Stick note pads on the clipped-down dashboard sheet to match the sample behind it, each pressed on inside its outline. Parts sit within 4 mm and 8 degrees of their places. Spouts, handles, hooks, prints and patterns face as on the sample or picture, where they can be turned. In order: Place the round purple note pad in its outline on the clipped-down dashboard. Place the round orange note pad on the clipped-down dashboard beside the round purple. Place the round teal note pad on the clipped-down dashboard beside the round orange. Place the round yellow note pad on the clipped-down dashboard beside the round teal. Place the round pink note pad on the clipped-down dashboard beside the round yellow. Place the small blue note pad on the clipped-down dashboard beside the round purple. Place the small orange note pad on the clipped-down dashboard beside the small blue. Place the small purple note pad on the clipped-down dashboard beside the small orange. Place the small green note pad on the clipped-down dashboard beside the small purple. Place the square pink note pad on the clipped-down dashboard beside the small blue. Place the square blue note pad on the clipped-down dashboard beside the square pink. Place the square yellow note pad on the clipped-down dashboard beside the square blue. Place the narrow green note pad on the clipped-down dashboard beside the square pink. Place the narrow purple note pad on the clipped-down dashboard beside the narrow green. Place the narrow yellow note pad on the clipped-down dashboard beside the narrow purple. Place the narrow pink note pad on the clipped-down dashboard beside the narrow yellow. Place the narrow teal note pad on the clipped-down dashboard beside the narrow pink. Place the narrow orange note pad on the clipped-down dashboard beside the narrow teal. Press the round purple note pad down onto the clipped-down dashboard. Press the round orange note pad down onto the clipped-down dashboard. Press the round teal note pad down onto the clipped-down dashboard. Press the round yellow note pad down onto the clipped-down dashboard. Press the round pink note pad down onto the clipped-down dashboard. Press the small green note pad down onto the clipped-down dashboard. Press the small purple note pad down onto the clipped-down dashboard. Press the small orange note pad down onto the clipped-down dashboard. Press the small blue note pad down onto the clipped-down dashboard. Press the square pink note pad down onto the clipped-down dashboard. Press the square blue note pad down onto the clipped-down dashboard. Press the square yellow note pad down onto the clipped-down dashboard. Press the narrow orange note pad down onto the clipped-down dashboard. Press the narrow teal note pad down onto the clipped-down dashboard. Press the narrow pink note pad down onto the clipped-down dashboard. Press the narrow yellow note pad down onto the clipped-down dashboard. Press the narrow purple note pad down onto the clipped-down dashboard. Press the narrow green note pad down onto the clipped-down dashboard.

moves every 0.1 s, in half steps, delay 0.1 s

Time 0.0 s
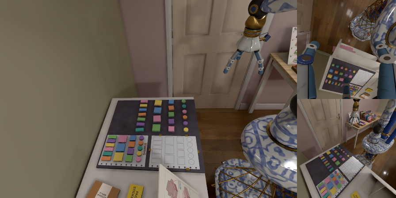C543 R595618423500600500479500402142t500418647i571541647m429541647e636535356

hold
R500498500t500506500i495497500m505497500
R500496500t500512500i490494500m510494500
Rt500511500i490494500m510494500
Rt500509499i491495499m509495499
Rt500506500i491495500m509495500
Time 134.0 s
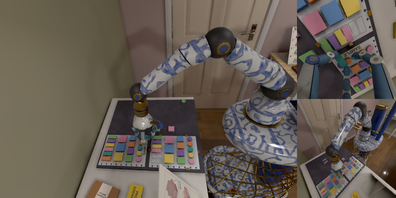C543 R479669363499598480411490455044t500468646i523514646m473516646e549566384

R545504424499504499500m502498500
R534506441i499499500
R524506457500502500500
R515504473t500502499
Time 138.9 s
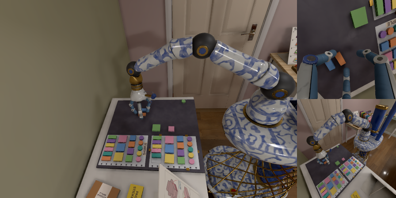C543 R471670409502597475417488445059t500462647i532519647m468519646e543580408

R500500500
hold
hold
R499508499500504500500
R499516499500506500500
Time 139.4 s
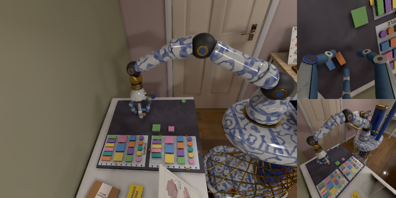C543 R471670409502597475417487446059t500462647i532519647m468519646e544580408

R499518499
R500516500t500503500i497498500m502499500
R500514500t500505500i496497500m504498500
R500510500t500505500i496497500
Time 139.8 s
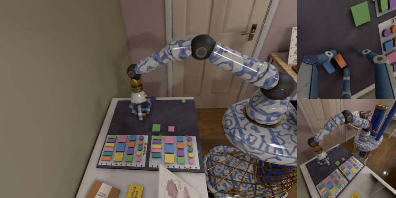C543 R471674409501597475416488447056t500464647i531518647m469518646e543581408

Rt500505500i496498500m504497500
Rt500505500i496498500m504497500
Rt500502500i498499500m501499500
Rt500502499i498499499m502499499
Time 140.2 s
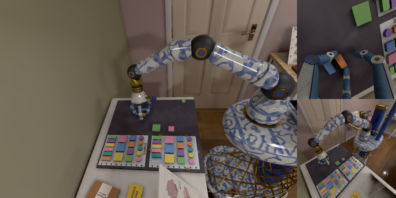C543 R471674409502597475416488447048t500467647i526515647m472516647e543581408

Rt500504499i498499499m503498499
hold
R499500499
Rm501499500
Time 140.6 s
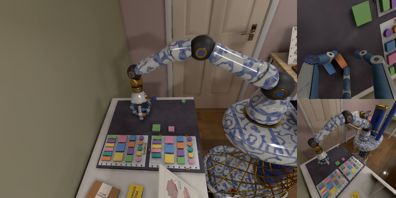C543 R471675409502597475416488447045t500467647i525514646m474516646e542582408

Rm501498500
R500496500
R500492500
R500484497t500501500
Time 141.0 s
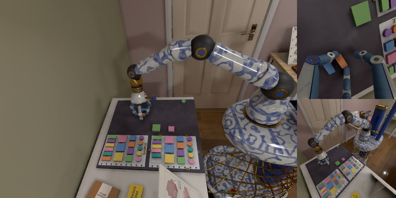C543 R471674409501597475416488447045t500469647i524514646m473517647e543581408

R501476496
R505476483
R510482463
R515486440500502500500
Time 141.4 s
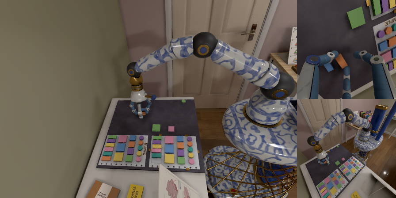C543 R472670406501597475416487448045t500468647i524514646m473516647e544578407

R521490423
R523494412
R526496406500502500500
R526498403
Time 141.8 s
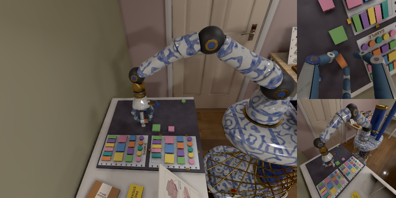C543 R476668389501597475415487448045t500468647i524514646m473516647e547571400

R527498402
R526498403499502499500
R526500403e513482449
R527502402
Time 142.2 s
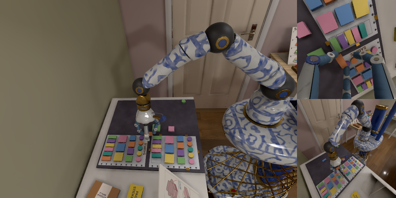C543 R481668371500597475414488450045t500468647i524514646m473516647e550565390

R526504403500502500500
R523504412
R522506422
R517506439
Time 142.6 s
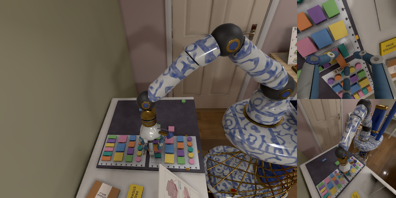C543 R487669349500597475414488451045t500468647i524514646m473516647e553563380

R512506456
R506506473
R504504484499502501500
R503502494
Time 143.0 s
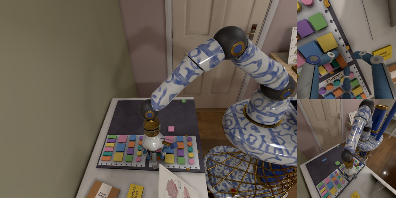C543 R489670340500597475414488451045t500468647i524514646m473516647e553563375

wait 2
R500500500
hold
Rm503499499
hold
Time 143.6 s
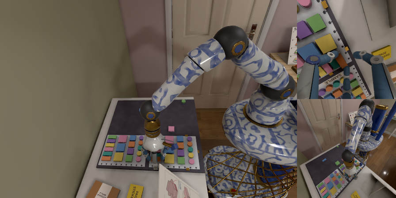C543 R490671339500597475413487452045t500468647i524514646m473516647e553563375

hold
R499508501500504500500
R499514501500508500500m501498499
R499516501
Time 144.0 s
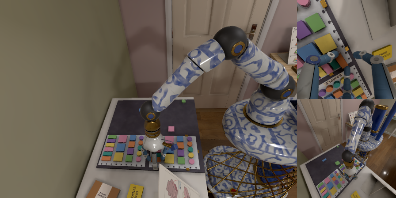C543 R489672340499597475412487453044t500468647i524514646m474517646e553563375

R500514500m500498500
R500512500
R501508501
R501502501t500501500m501499500
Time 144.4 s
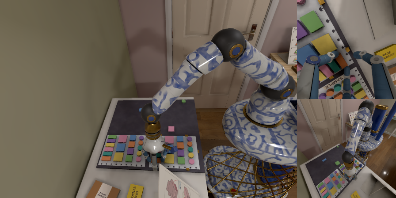C543 R489674340499597475412487455045t500468647i524514646m473517646e552564374

Rt500499500i501500500m501500499
R500500500t500497500i501501500m500501499
Ri502501500m499501499
Rm499500500
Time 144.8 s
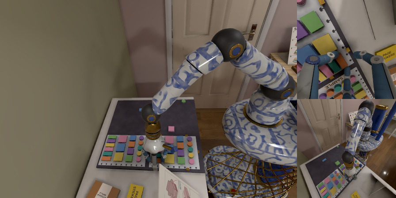C543 R490674340499597475412487455045t500468646i525514646m473518646e552564374

Rt500498501
Rt500498501m500499500
R499496501t500497501
R497492500
R497486500t500499500i502501500
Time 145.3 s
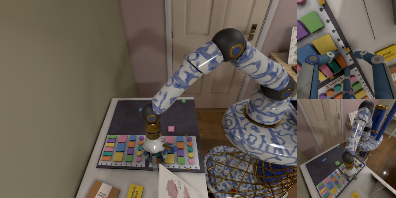C543 R489674340499597475412487455048t500466647i526515646m472518646e552564374

R497482500t500504500i499500501m500498501
R497482503500502497500t500510500i497499501m505495501
R497486509497502494500t500511500m508494501
R498490517493502490500t500506499i496497500m504497500
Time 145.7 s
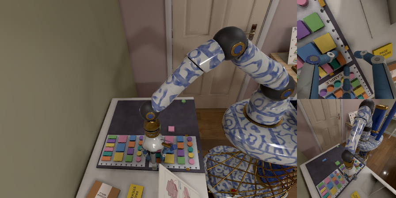C543 R489671340499597475412487455048t500467647i527515646m472516646e553563374

R498492528490502488500t500503500i496497500m504498500
R494496541488504486500t500503499i497498499m503498499
R493498548488504483500t500507498i493496497m508495497
R495500543488504483500t500501499i498499499m502499499
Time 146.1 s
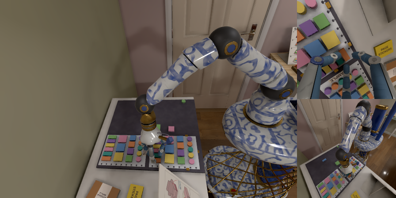C543 R488669346507595468410492458032t500477647i522512647m479512647e550565380

R495500531490504488500t500498501i500500501m499501501
R498502520494504492500
R499502510497502494500
hold
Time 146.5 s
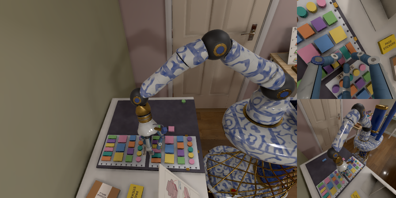C543 R487669352515591462408498461029t500477647i520511646m481511646e547569386

hold
hold
R499508501
R496516502
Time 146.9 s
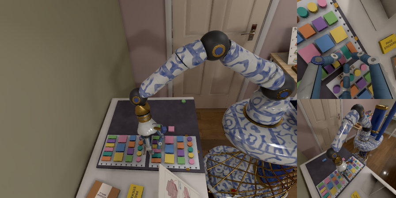C543 R487669353515591461408499461030t500477647i520511647m481511647e546570387

R496516502
R500512500
hold
R504500498
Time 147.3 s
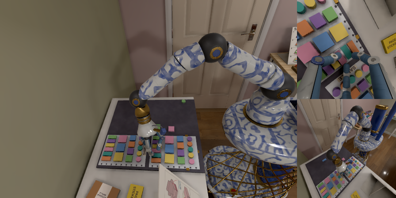C543 R487672353516591461408499461030t500477647i520511647m481511647e545572387

R506500500
R506500500
hold
R503498500
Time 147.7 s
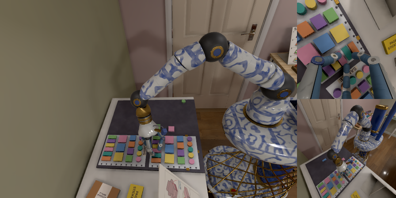C543 R488673353515591461408499461030t500477647i520511647m481511647e546571387

hold
hold
hold
R500496500
R500490500
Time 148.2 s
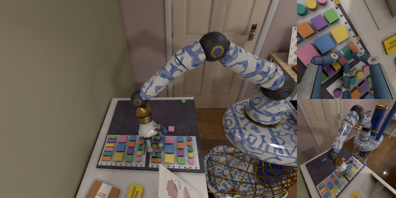C543 R488672353515591461408499461030t500477647i520511647m481511647e546571387

R500484500
R500482500
R500486503
R500492506
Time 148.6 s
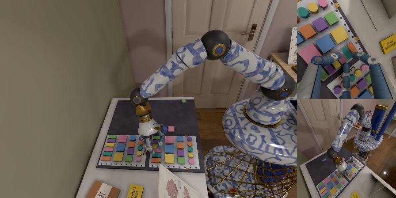C543 R488669353515591461408499461030t500477647i520511647m481511647e547569387

R500496514
R501498523
R501500534
R501502540
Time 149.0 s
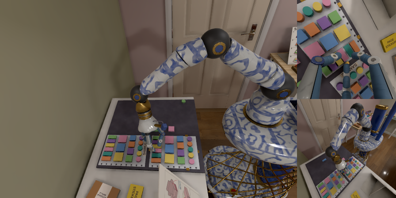C543 R488668357515591461408499461030t500477647i520511647m481511647e547569388

R500502535
R501502525
R502502516
R502502510
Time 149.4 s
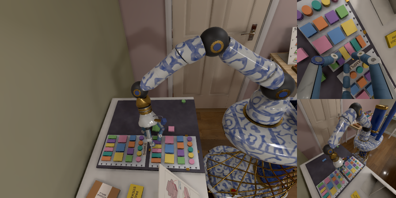C543 R488669363515591461408499461030t500477647i520511647m481511647e547569392

hold
hold
hold
R497508500
R493516502
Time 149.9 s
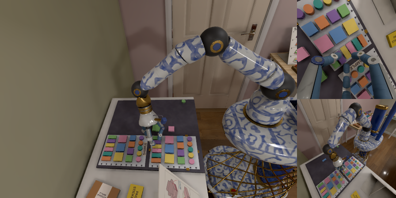C543 R488669364515591461408499461030t500477647i520511647m481511647e547569392

R496516502
R499510501
R503504500
R504500498
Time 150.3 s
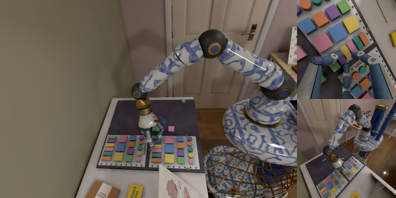C543 R487672364516591461408499461030t500477647i520511647m481511647e546571392

R506500500
R506500500
R506500500
hold
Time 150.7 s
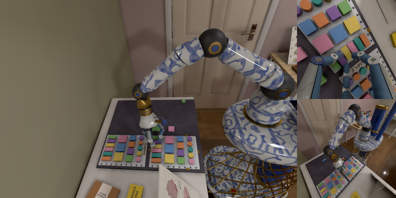C543 R489673364515591461408499461030t500477647i520511647m481511647e546570392

hold
R500498500
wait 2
R500496500
R499490501
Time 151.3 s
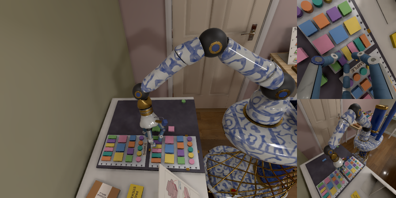C543 R489672364515591461408499461030t500477647i520511647m481511647e547570392

R499484501
R500482500t500503500i498499500m503498500
R503486500501500501500t500506500i496498500m505497500
R508494500506498503500i496498500
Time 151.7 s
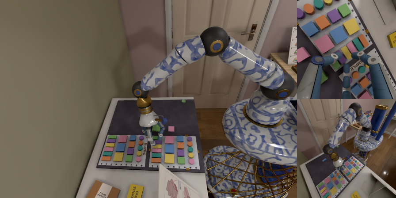C543 R489669364515591461408499461029t500477647i520511647m481511647e547569392

R521498501510498504500t500506500i496498500m505497500
R538500503514498505500t500506500i496497500m505497500
R562498504520498508500t500506500i496497500m505497500
R581498505521498509500t500506500i495497500m505497500
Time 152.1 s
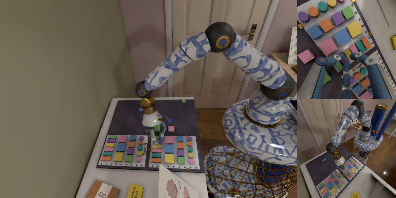C543 R492669365513593466408499460017t500484647i516509647m486508647e551563390

R596498506521498509500t500506500i495498500m505497500
R605502509523498508500t500506500i495498500m505497500
R601504507523498508500t500505500i495497500m505497500
R591506506523498508500i495497499m504497499
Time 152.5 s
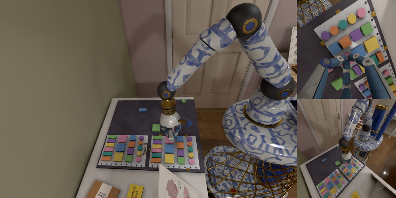C543 R510669367507598481409498459004t500492647i510506647m492505647e566550384

R569506505520498505500t500503499i495497500
R550506503516498504500t500506497i495497497m507495496
R528506502511498503500m507496496
R516504501t500505497
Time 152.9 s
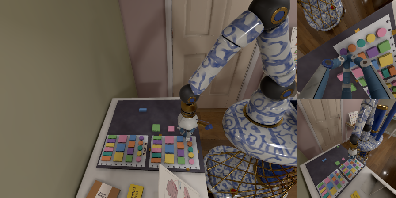C543 R528671369501600497410499457000t500493648i507504648m493504648e577544379

R508502500t500505497i495497497m507495496
R504502501t500506497m507495496
hold
R500500500t500505497
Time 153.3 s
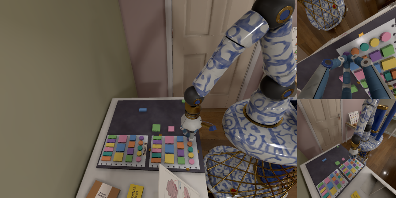C543 R530671369500600500410500457000t500494647i507505647m494504648e578543378

Rm507496496
hold
Rm506496496
R500506500
R500512500
R499514499t500504498
